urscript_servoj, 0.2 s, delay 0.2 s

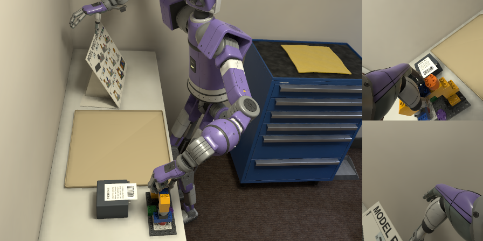R joints 0 113 18 132 47 -46 79, 476 -274 1206, 39 0 -92, 92 0 39, 96, tips 15 -12 123, 21 106 124, 4 106 125, -13 107 122. L joints 38 67 -10 63 91 -66 -46, 458 558 987, 0 0 -100, -94 34 0, 25, tips 16 -27 124, 24 -67 125, 6 -67 125, -10 -43 55. Torso joints 509. Base. Camera 905 1318 1990, -42 -66 -62, -88 46 11
servoj([0.0080, 1.9725, 0.3068, 2.3101, 0.8256, -0.8018, 1.3854]) # right
rq_move(0) # right
set_thumb([0.015, -0.012, 0.123]) # right
set_index([0.021, 0.106, 0.124]) # right
set_middle([0.004, 0.106, 0.125]) # right
set_ring([-0.013, 0.107, 0.122]) # right
servoj([0.6577, 1.1770, -0.1741, 1.1002, 1.5802, -1.1474, -0.8034]) # left
rq_move(188) # left
set_thumb([0.016, -0.027, 0.124]) # left
set_index([0.024, -0.067, 0.125]) # left
set_middle([0.006, -0.067, 0.125]) # left
set_ring([-0.010, -0.043, 0.055]) # left
set_torso([0.509])
set_base([0.000, 0.000, 0.0000])

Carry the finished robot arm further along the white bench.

servoj([0.0063, 1.9740, 0.3079, 2.3096, 0.8254, -0.8016, 1.3865]) # right
servoj([0.6563, 1.1720, -0.1742, 1.0952, 1.5792, -1.1446, -0.8086]) # left
rq_move(221) # left
set_thumb([0.016, -0.026, 0.124]) # left
set_ring([-0.010, -0.042, 0.056]) # left
set_base([0.000, 0.000, -0.0001])
